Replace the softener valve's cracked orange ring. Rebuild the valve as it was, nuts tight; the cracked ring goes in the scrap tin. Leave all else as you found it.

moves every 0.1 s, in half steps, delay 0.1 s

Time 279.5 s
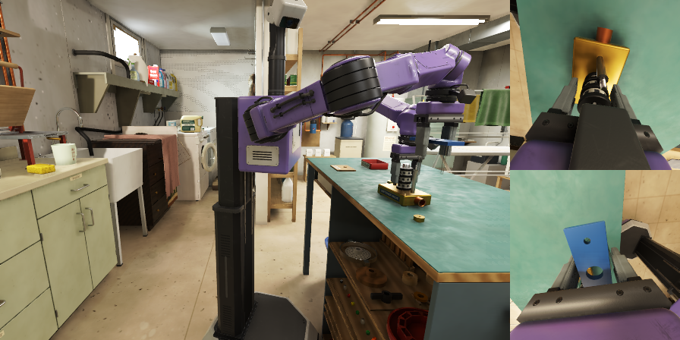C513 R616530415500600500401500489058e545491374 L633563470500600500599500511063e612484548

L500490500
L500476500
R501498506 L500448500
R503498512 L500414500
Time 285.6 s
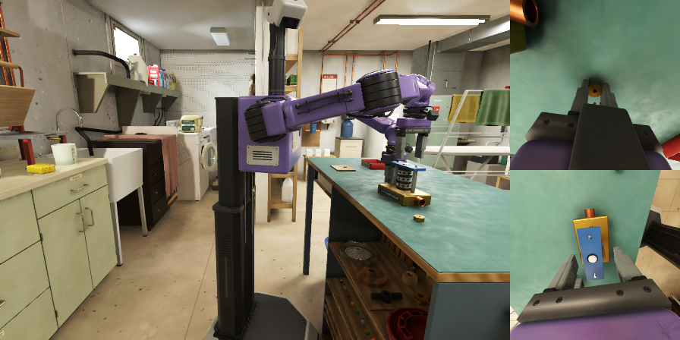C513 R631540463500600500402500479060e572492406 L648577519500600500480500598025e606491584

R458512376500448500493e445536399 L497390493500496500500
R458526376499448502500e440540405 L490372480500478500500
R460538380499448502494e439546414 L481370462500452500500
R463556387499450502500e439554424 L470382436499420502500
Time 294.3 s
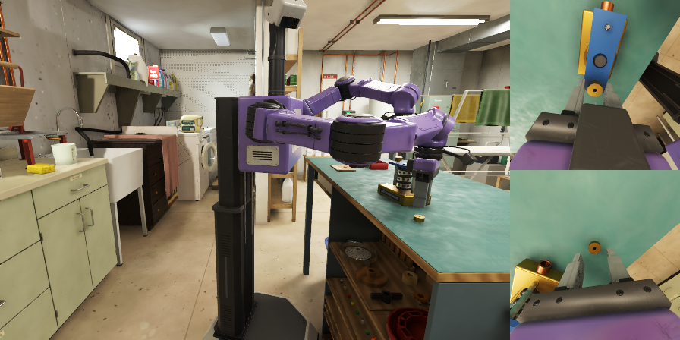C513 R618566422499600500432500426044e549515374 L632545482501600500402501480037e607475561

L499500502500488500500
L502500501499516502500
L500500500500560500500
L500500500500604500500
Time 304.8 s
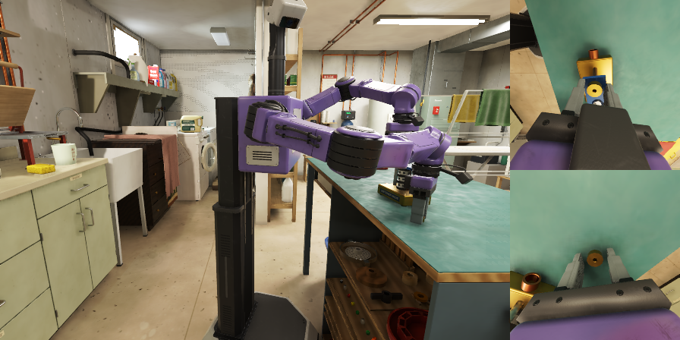C513 R618578422499600500432500426044e549521375 L632545482500600500600500492037e607476561

L499500502500344500500
L500500500501344498500
L500500500501344498500
L500500500500344500500
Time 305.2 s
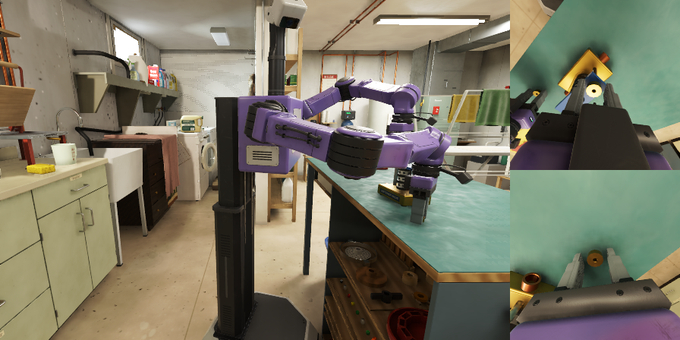C513 R618578422499600500432500426044e549521375 L632546482500600500569500572037e607476561

L500500500500344500500
L500500500500344500500
L500500500500344500500
L500500500500344500500
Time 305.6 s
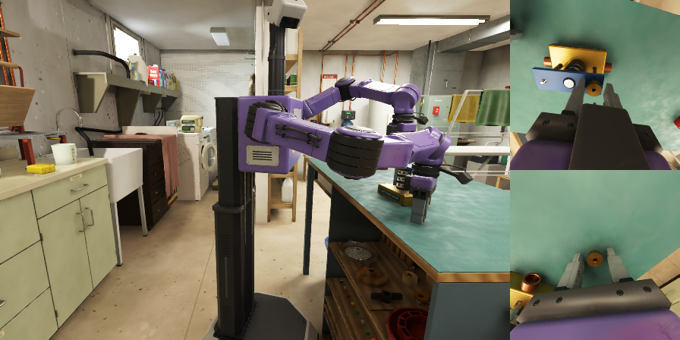C513 R618578422499600500432500426044e549521375 L632546482500600500487500599037e607476561

L498500499500344500500
L500500500500344500500
L500498500500344500500
L500498500500346500500
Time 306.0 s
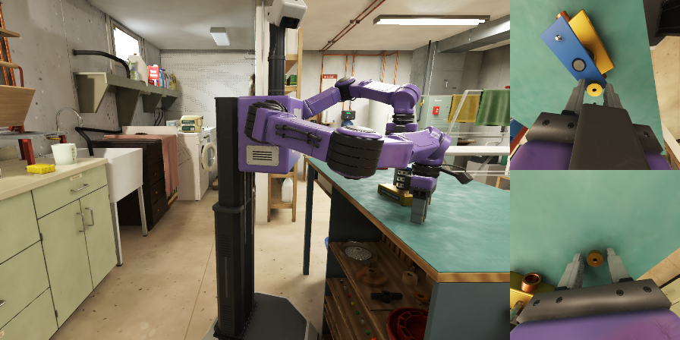C513 R618578422499600500432500426044e549521375 L632546482500600500414500551037e608476561

L500500500500358500500
L500500500500400500500e497494498
L499500502500448500463
L500500500500488500500
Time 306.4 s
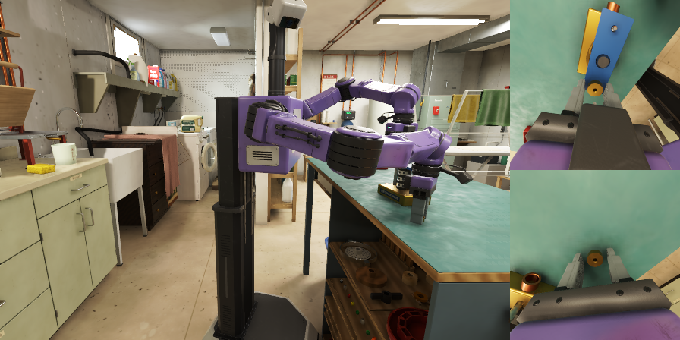C513 R618578422499600500432500426044e549521375 L632546482500600500403500474037e608476561

L500500500500516500500
L500500500500560500500
L500500500500606500500
L500500500500638500500
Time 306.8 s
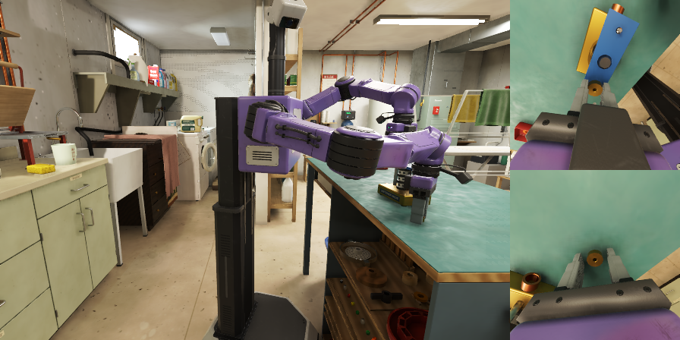C513 R618578422499600500432500426044e549521375 L632546482500600500403500477026e607476561

L500500500500652500500
L500500500500654500500
L499500502500656500500
L499500502500656500500
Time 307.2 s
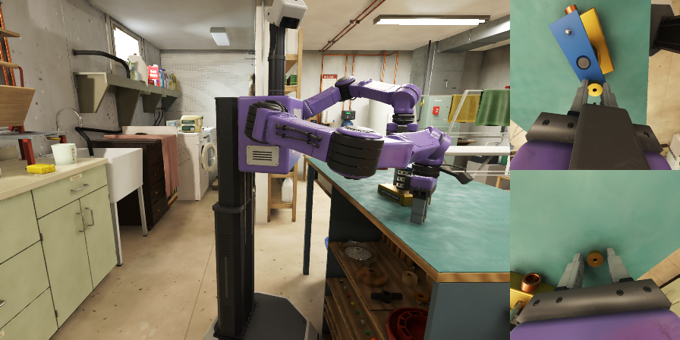C513 R618578422499600500432500426044e549521375 L632546482500600500417500555026e607476561

L499500502500656500500
L499500502500656500500
L499500502500656500500
L498500503500656500500
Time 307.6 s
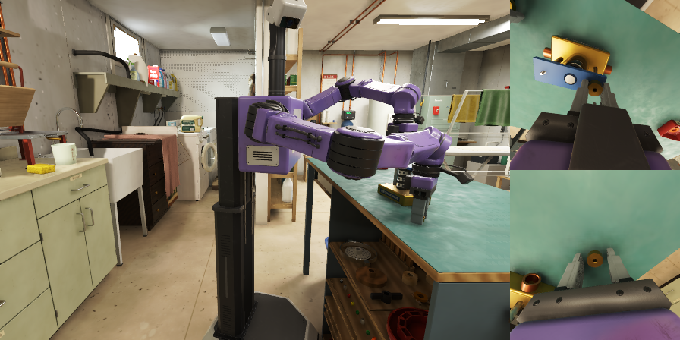C513 R618578422499600500432500426044e549521375 L632546482500600500491500600026e607476561

L498500503500656500500
L498500503500656500500
L498500503500656500500
L498500503500656500500
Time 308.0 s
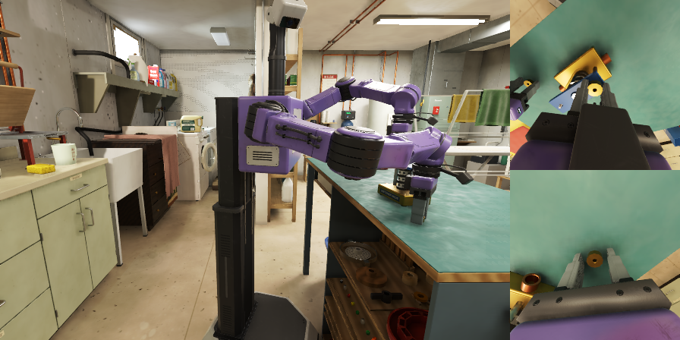C513 R618578422499600500432500426044e549521375 L632546481500600500572500569026e608476561

L499500504500658500500
L500500503500658500500
L500500503500656500500
L500500503500656500500
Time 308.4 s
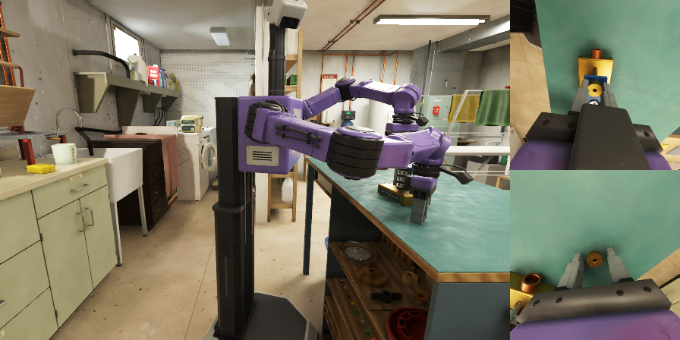C513 R618578422499600500432500426044e549521375 L632546481500600500599500487025e608476561

L500500503500656500500
L500500503500656500500
L500500503500656500500
L500500503500652500500
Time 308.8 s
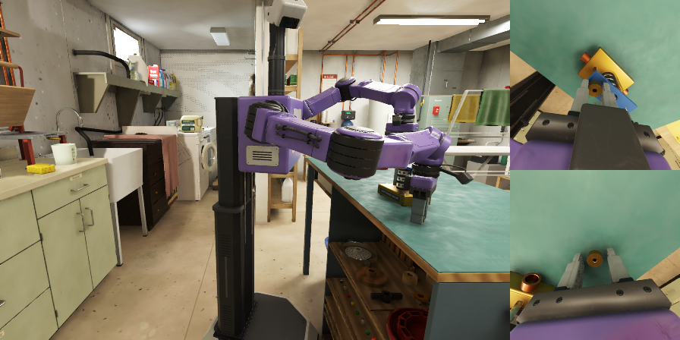C513 R618578422499600500432500426044e549521375 L632546482500600500552500414025e608476561

L500500503500640500500
L500500503500600500500
hold
hold
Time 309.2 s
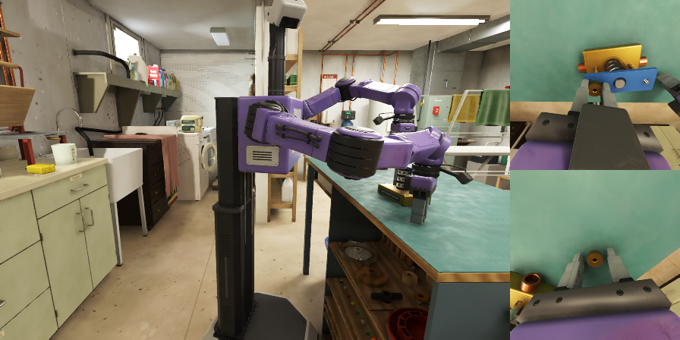C513 R618578422499600500432500426044e549521375 L632546482500600500475500403025e608476561

hold
hold
L500500503500500500500
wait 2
R500500500500500500460 L500500503500492500512
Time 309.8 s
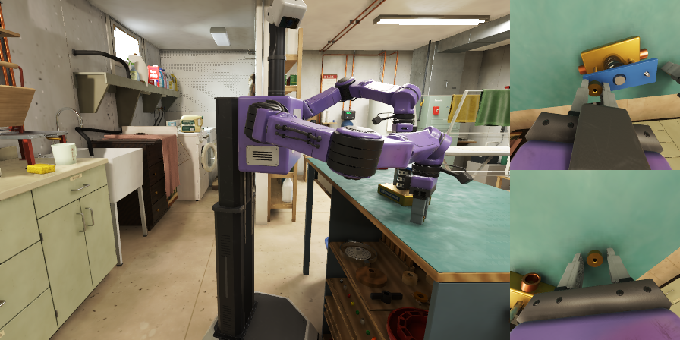C513 R618578422499600500432500426044e549521375 L632546482500600500466500406025e608476561

R500500500500500500460 L500500503500478500500
R500500500500500500474 L499500502500438500500
L500500500500394500500
L500500500500362500500
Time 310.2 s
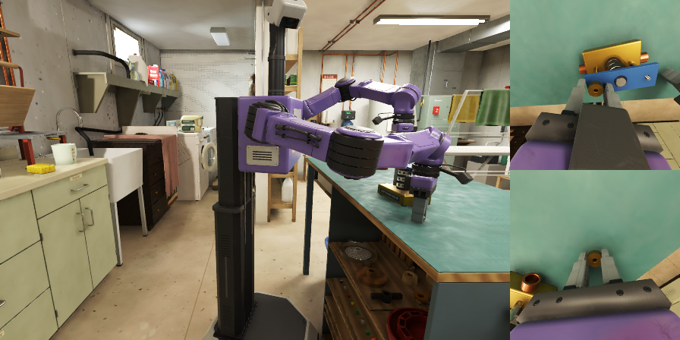C513 R618578422499600500432500426025e549521375 L632546482500600500478500403037e608477561

R500498500 L500500500500348500500
R500486500 L500498500500346500500
R500468500 L500498500500344500500
R500436500500494500500 L500498500500344500500
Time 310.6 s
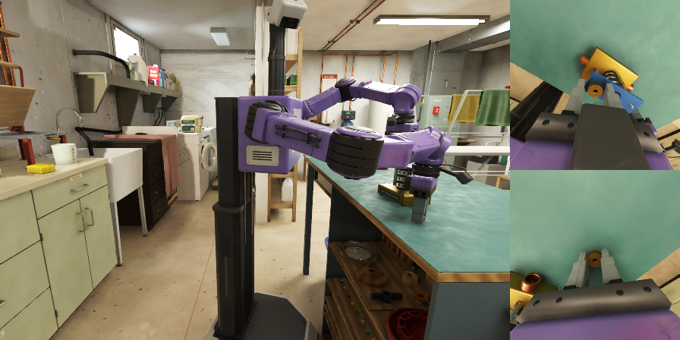C513 R618578422499600500432500426025e549521375 L632546482500600500556500417037e608477561

R498410499500484500500 L500500500500344500500e497494498
R498392496500456500500 L500500500501344498500
R497388490500428500500e500462497 L500500500501344498500
R495392486500400500500e500472497 L497500500500344500500e498496499
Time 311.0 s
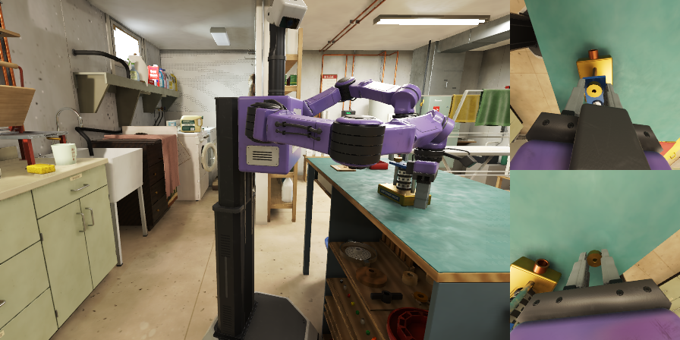C513 R618565422500600500439500421025e549515374 L632546482500600500600500492037e607476561

R494400484500386500500e500478497 L500500500500344500500
R494406484500380500500e503482500 L500500500500344500500
R496410485500382500500e506484502 L500500500500344500500
R497424488500400500500 L500500500500344500500
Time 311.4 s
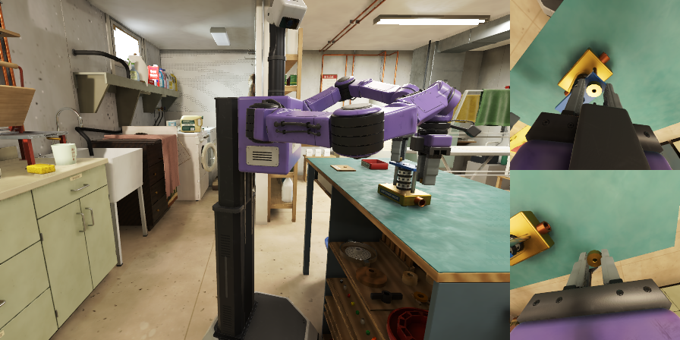C513 R617548420500600500495500400025e549511374 L632546482500600500569500572037e607476561

R497442490500422500500 L499500502500344500500
R497466493500454500500 L499500502500344500500
L500500500500344500500
L500498500500344500500
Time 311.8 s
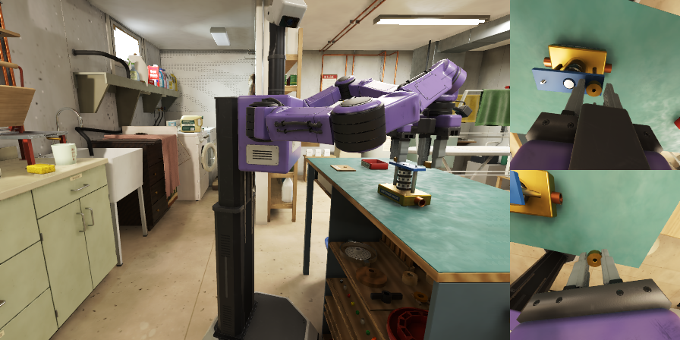C513 R617537418500600500543500410025e550508374 L632546482500600500487500599037e607475561

L500498500500342500500
L500498500500342500500
L500500500502344501500
L500500500502348501500
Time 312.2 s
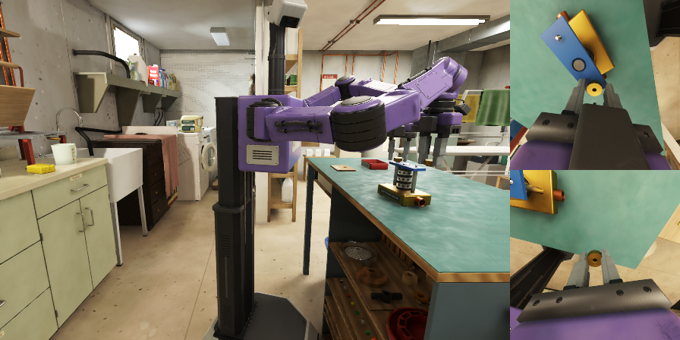C513 R617537418500600500546500411025e550508374 L632546482500600500414500551037e607475561

L500500500500360500500
L500500500500400500500
L500500500500448500463
L499500502500488500500
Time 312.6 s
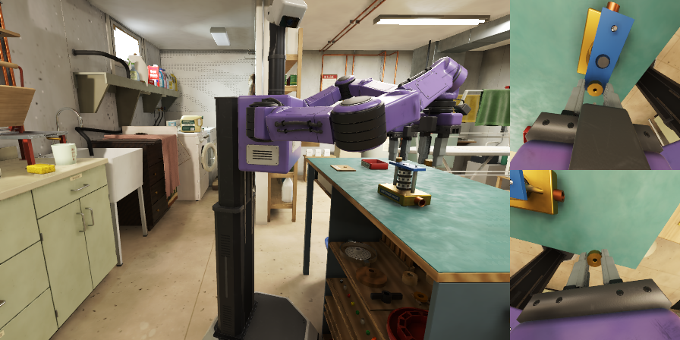C513 R617537418500600500546500411025e550508374 L632546482500600500403500474037e607475561

L500500500500516500500
L500500500500558500500
L500500500500602500500
L500500500500632500500
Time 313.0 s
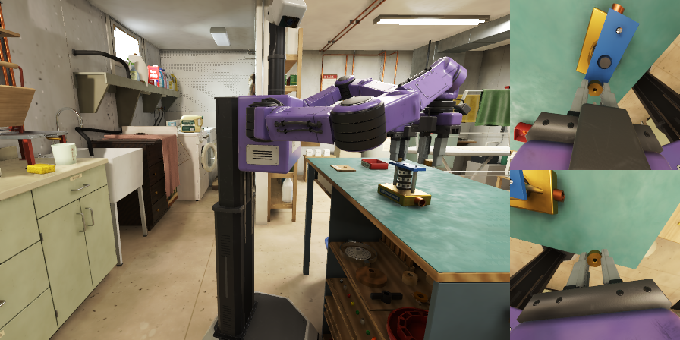C513 R617537418500600500546500411025e550508374 L632546482500600500403500477026e607475561

L500500500500646500500
L500500500500648500500
L499500502500650500500
L499500502500650500500
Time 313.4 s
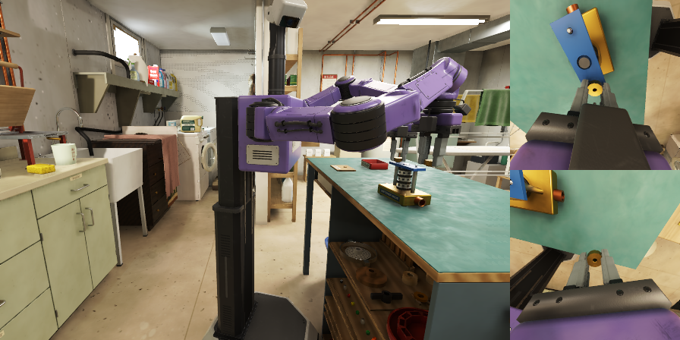C513 R617537418500600500546500411025e550508374 L632546482500600500410500543026e607475561

L499500502500650500500
L499500502500650500500
L499500502500650500500
L499500502500650500500
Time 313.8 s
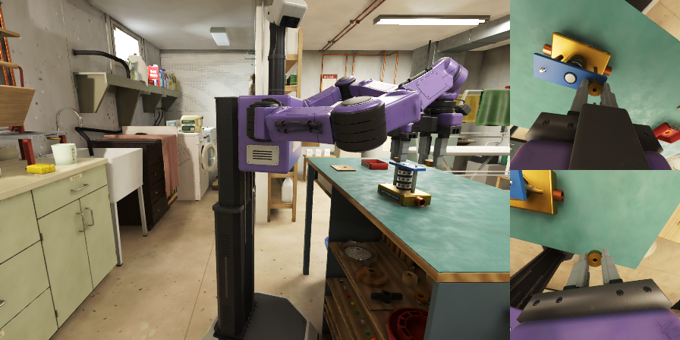C513 R617537417500600500546500411025e550508374 L632546482500600500484500599026e607475561

L498500503500650500500
L498500503500650500500
L498500503500650500500
L498500503500650500500
